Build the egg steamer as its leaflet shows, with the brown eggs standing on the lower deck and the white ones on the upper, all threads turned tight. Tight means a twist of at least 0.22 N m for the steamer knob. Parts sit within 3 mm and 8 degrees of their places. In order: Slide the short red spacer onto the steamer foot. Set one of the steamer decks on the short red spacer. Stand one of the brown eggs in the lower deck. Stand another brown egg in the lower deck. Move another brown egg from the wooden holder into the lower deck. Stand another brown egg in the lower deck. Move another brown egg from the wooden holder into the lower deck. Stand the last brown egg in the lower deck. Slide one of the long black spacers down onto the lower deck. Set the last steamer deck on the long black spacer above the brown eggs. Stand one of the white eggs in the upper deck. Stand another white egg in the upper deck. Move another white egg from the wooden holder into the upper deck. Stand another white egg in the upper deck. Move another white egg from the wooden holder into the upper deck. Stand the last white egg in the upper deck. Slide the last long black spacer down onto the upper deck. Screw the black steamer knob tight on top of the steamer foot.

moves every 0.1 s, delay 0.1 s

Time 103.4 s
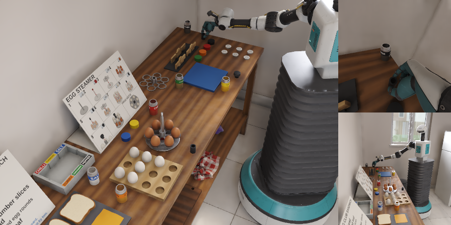C542 R549808779458590488473500596014t515526624i515567626m507543575r490540566l479539559e637749709

Rt500504500i500495500
Rt500501500i500499500
Rt500503499i500495498m500500499r500500499
Rt500508498i501491497m500500497r500500497l500500498
Rt501511497i502488497
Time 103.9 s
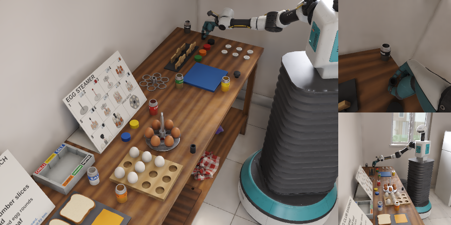C542 R549808779458590488473500596011t515527624i515564626m507543574r490540566l479539559e637749709

Ri502490497m500500497r500500497l500500497
Rt501512497i502490497m500500497r500500497
Rm500500497r500500497l501501498
Rm500500497r500500497l501501498
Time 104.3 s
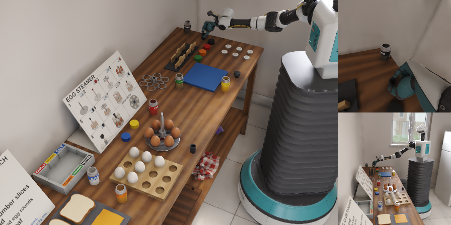C542 R549808779458590488473500596010t515528624i516562625m507544571r490540562l479540556e637749709

R501496498
R501487498m500500497r500500497l500500498
R501477496
R498472485500498500500i501490497m500500497r500501498l500500498
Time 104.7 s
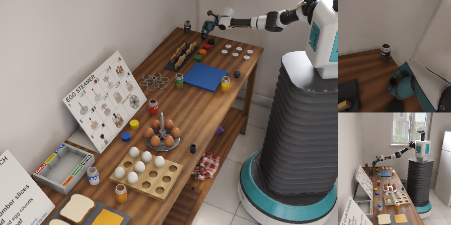C542 R549807779458590488473500596010t515528624i516562625m507544567r490540559l479541554e639749709

R493471471500496500500
R488472456499493500500m500501498r499501499l500501498
R485474445499491500500
R483476439500490500500t502512497m500501498r499501499
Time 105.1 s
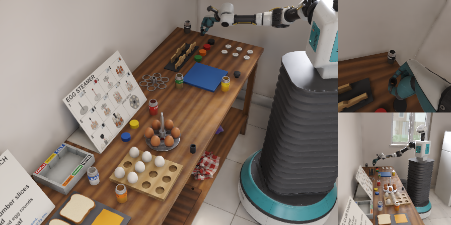C542 R546795768458590486468500595010t515528624i516562625m507544564r490541557l479541552e648746714

R482478437500490500500
R482480437499490500500
R481479438499490500500r500501499
R481479437500490500500
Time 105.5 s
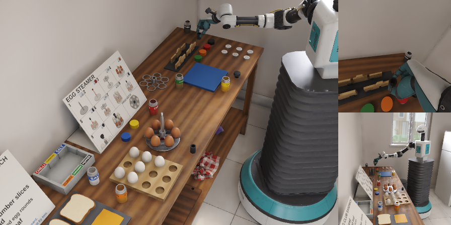C542 R539786741461590480455500589010t516528624i516562625m507545562r490542557l478541551e649750712

R481478437500490500500
R482478438499490500500
R482478438499490500500
R481479437500491500500
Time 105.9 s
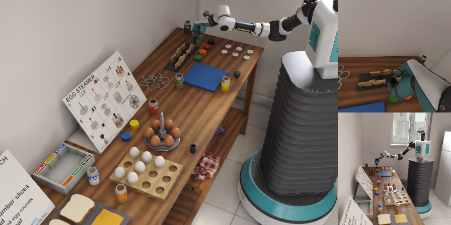C542 R531777714464590475442500582010t516528624i516562625m507545562r490543556l478541551e640760699

R482479438500491500500
R482479438500490500500
R482479438500490500500
R483479438500491500500
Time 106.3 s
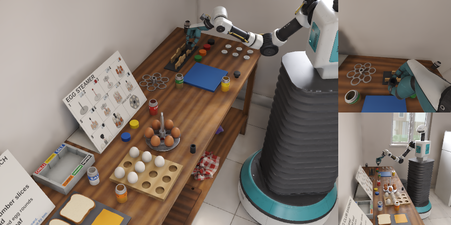C542 R523769687468590470431500572010t516528624i516562625m507545562r490543556l478541551e625766676

R483479438500491500500
R483479440500490500500
R484480445500491500500
R488484456500493500500
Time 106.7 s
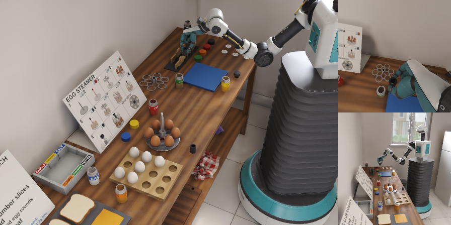C542 R515760660473590466421500562010t516528624i516562625m507545562r490543556l478541551e613764651

R492489469500495500500
R496494483
R499496494
hold
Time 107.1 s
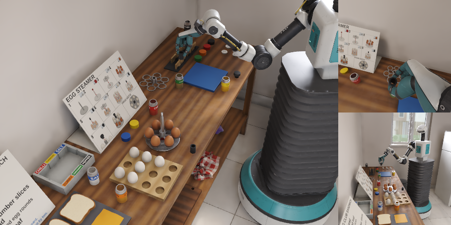C542 R511756646476590464417500556010t516528624i516562625m507545562r490543556l478541551e608759639

hold
hold
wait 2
R501499500
hold
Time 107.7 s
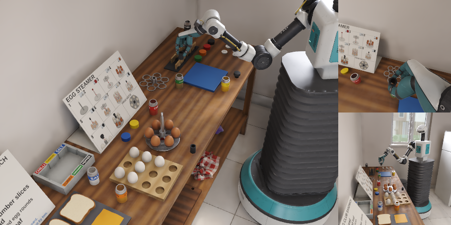C542 R511756646476590464417500556010t516528624i516562625m507545562r490543556l478541551e608759639

hold
hold
B502502504
B508509517
B517519534
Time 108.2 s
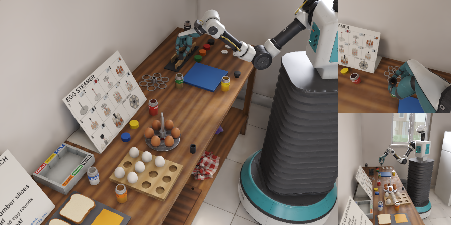C542 R510756645476590463417500555010t516528624i516562625m507545562r490543556l478541551e607759639

B524529548
B529535558
B531538565
B531537564
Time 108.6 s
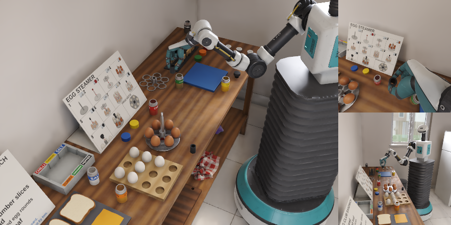C542 R497756610481590461410500543010t516528624i516562625m507545562r490543556l478541551e595759617

B527533557
B522527547
R504497503 B515518532
B507507514
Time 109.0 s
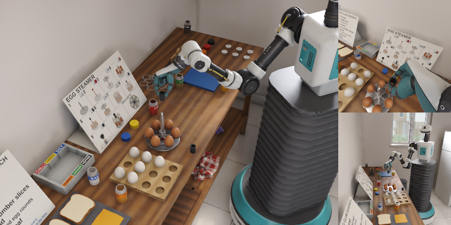C542 R488756564488590458404500527010t516528624i516562625m507545562r490543556l478541551e583759588

hold
hold
hold
hold
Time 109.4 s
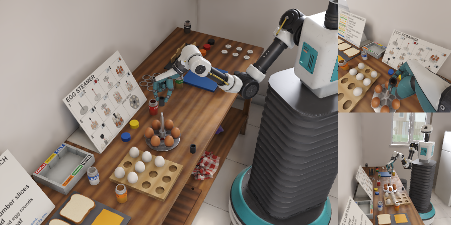C542 R488756559489590458403500525010t516528624i516562625m507545562r490543556l478541551e581759584

R500499496500500500500
hold
hold
hold
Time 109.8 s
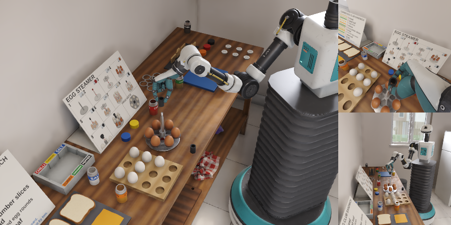C542 R487756557489590457403500525010t516528624i516562625m507545562r490543556l478541551e581759584

R502506497
R502514494
R502514494
R501509496
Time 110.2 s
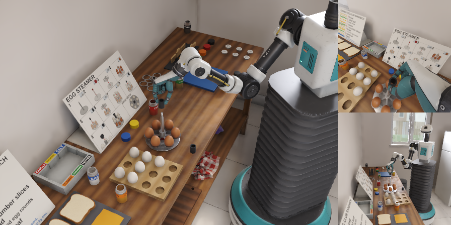C542 R488760557490590457403500525010t516528624i516562625m507545562r490543556l478541551e583760584

R501505498
R502502500
hold
hold
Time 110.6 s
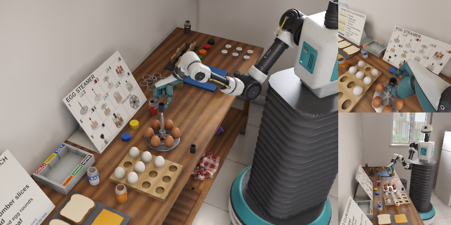C542 R488763556489590457403500525010t516528624i516562625m507545562r490543556l478541551e584761584

R501498499
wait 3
R501505500
R500511501
R500516501
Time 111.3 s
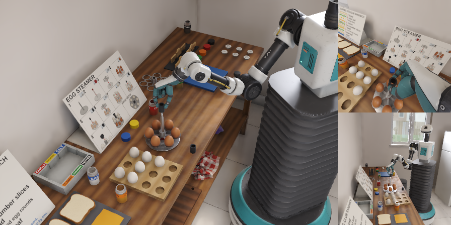C542 R488764556489590457403500525010t516528624i516562625m507545562r490543556l478541551e585762584

R501517500
R501518500
R501518500
R502524500
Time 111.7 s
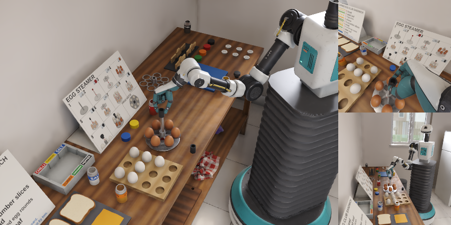C542 R487772556489590457403500525010t516528624i516562625m507545562r490543556l478541551e587764586

R501530499
R501533499
R501531500
R501524500
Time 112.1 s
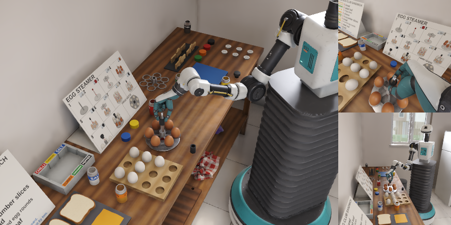C542 R487785556490590457403500525010t516528624i516562625m507545562r490543556l478541551e591767588

R501516499
R501510499
R501506499
hold
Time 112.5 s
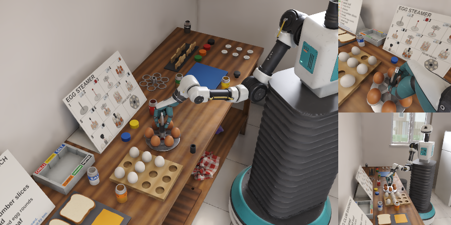C542 R487793556489590457403500525010t516528624i516562625m507545562r490543556l478541551e593769589

R501500500
hold
hold
R501498499t501509498i501493498
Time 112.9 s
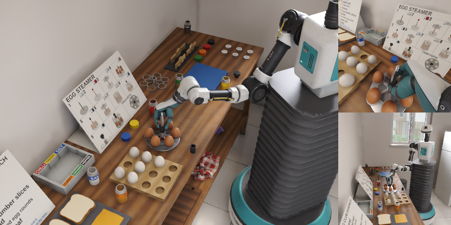C542 R487795556489590457403500525011t516528624i515563625m507545562r490543556l478541551e593769589

Rt500503499i500498499
Rt500499500i500501500
Rt500497500i500503500
Rt500495500i500505500
Rt500493500i500508500m500499505r500500503l500500503
Rt500496500m500498507r500499504l500499503
Rm499499508r500498507l501498506
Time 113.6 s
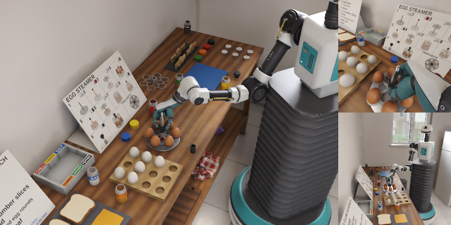C542 R487795556489590457403500525021t515521624i515571625m507544567r490542558l478541553e593769589

R502497501m499500506r500499504l500499504
R503490508m500500505r500501503l500500503
R505483518m500500502r500500502l500500502
R505481532500501500500m500500502r500500502
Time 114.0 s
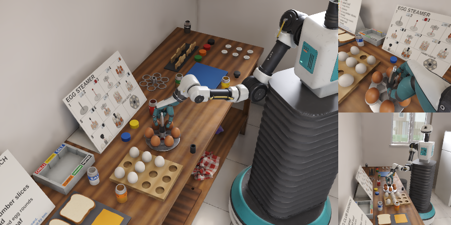C542 R488792559489590457403500525022t515521624i516573625m506543573r490542563l478540557e593769590

R503484545500503500500
R501490556500506500500r500499501l500500501
R499495564500507500500r500499501
R499499566500508500500
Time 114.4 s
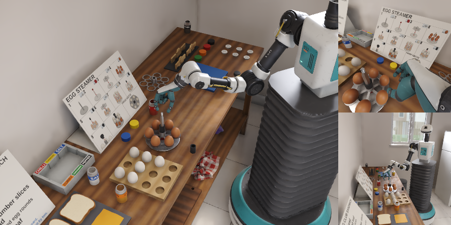C542 R488787580486590458405500531022t515521624i516573625m506543574r490541565l478540559e593772605

R498500567500508500500t500498500i500502500r500500501
R498501566500508500500l501499501
R498501566500508500500
R498501565500509500500
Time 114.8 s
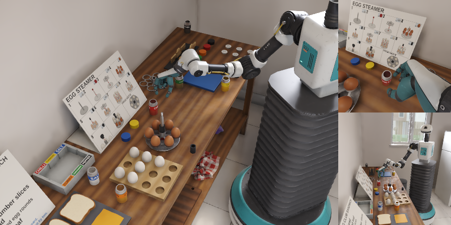C542 R487788610482590460409500542024t515520624i516574625m506543574r490540566l479539560e594769633

R497501565501509500500
R497501566501508500500
R498501566500508500500
R498501563500508500500
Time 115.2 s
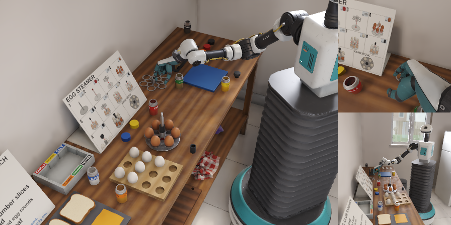C542 R485790639477590463415500553025t515519624i516574625m506543574r490540566l479539560e596758657

R498501559500508501500
R499502551501507501500
R499503542501505500500
R499504531500504500500
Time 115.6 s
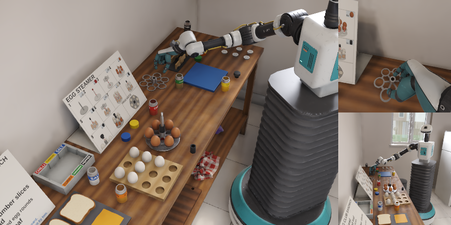C542 R483791663473590465421500562025t515519624i516575625m506543574r490540566l479539560e598746671

R500504522500503500500
R501505514501502500500
R501504508
R501503503500501500500
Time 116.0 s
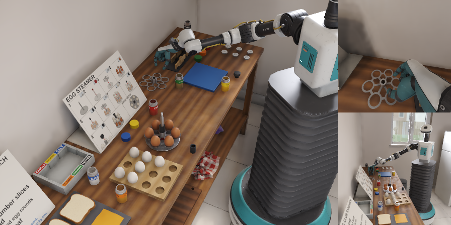C542 R483794673472590466424500565025t515519624i516575625m506543574r490540566l479539560e598744672

R501502500
R501500500
hold
hold
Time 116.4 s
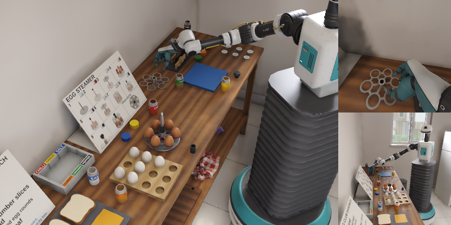C542 R483795673472590466424500565025t515519624i516575625m506543574r490540566l479539560e597745671

R501498499
hold
hold
hold
R501498498
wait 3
R495504495
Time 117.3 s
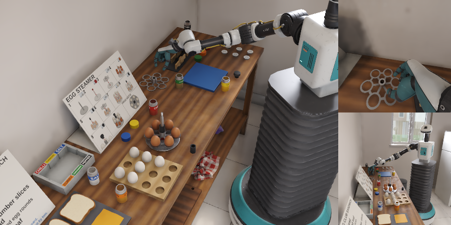C542 R483795673472590466424500565025t515519624i516575625m506543574r490540566l479539560e597745671

R488512490
R483521485501501500500
R482525483
R488524486
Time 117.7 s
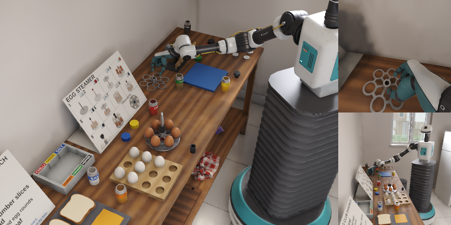C542 R477802669471590467425500566025t515519624i516575625m506543574r490540566l479539560e592752662

R496519493
R500512498
R501504500
R502500500
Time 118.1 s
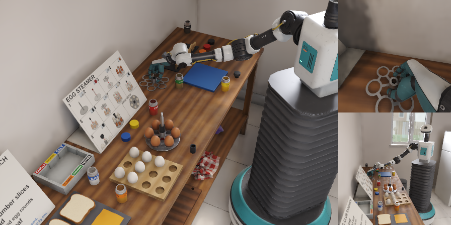C542 R474810666471590467425500566025t515519624i516575625m506543574r490540566l479539560e587756652

hold
hold
Rt500505500i500496500
R501498500
Ri500496500
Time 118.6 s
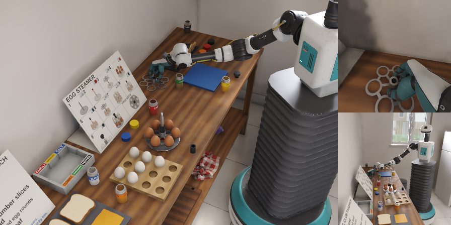C542 R474811666471590467425500566022t515521624i516573625m506543574r490540566l479539560e587756652

Rt499504500i499496500
Ri499496500
Rt500503500i500495500
Rt500504500i500495500
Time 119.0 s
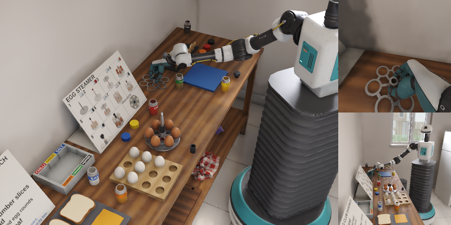C542 R474811666471590467425500566015t515526624i515568625m506543574r490540566l479539560e587756651

Ri500495500
Rt500501500i500500499
Rt501505499i501493498m500500499r500500499l500500499
Rt501512497i502487496m500500497r500500497l500500497
Rt502517495i503482495l501500497
Ri502484495m500500497r500500497
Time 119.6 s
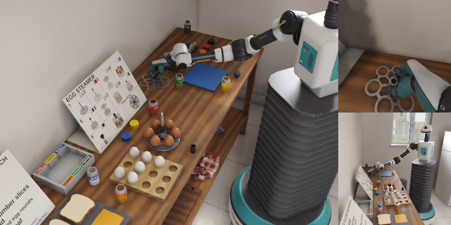C542 R474811666471590467425500566011t515528624i515564625m506543572r490540564l479539558e587756651

Ri502484495m500500497r500500497l501501497
Rm500500497
Rm500500497r500500497l500500498
Rm500500497r500500497l500500498
hold
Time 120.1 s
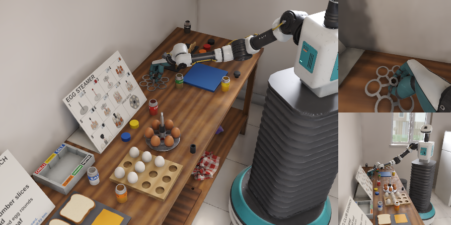C542 R474811666471590467425500566010t515529624i515564625m506544568r490540560l479539554e587756651

Rm500500497r500501497l500501498
hold
R502497500
Rm500501498r500501499l500501499
hold
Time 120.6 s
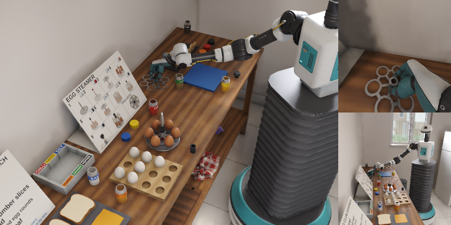C542 R474811666471590467425500566010t515529624i515564625m506544565r490541557l479540552e587756652

hold
R501485498m500501499r499501499l500501499
R502472497
R503459490500498500500
R504451480500496500500
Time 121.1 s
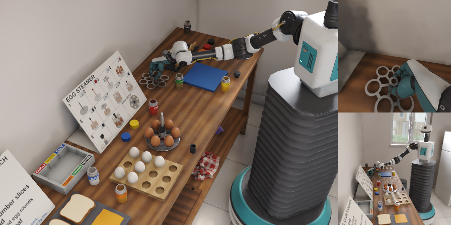C542 R474805666471590468425500566011t515529624i515564625m506545562r490542556l478542551e588755654

R504449467500493500500
R505453456500491500500
R506458447499489500500
R507464443499488500500
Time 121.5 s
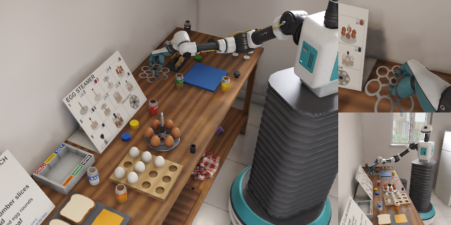C542 R476785653474590465419499559011t515529624i515564625m506545562r490542556l478542551e590752660

R507468440500487500500
R507472439500487500500
R507474437499487500500
R507477437499487500500
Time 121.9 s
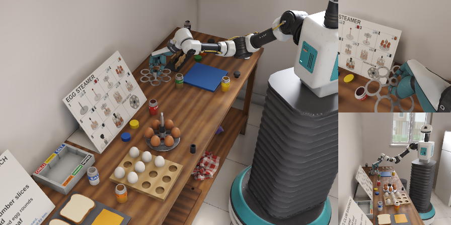C542 R479772627480590461410499543011t515529624i515564625m506545562r490542556l478542551e587756652

R507480437500487500500
R507483436500487500500
R508486435500487500500
R508489436500487500500
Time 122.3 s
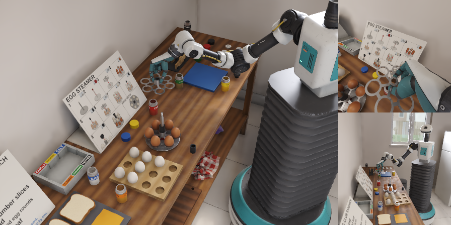C542 R482764600488590458403499525011t515529624i515564625m506545562r490542556l478542551e580761630

R507493439500487500500
R507496443499488500500
R506498451499490500500
R505500461500492500500t501517495r500501500
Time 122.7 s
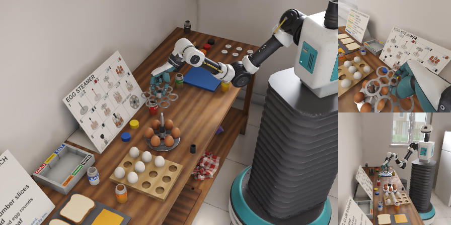C542 R485762573497590456400500506011t515529624i515564625m506545562r490542556l478542551e578762607

R505502470500494500500
R504502478500496500500
R503502485500497500500
R502502490
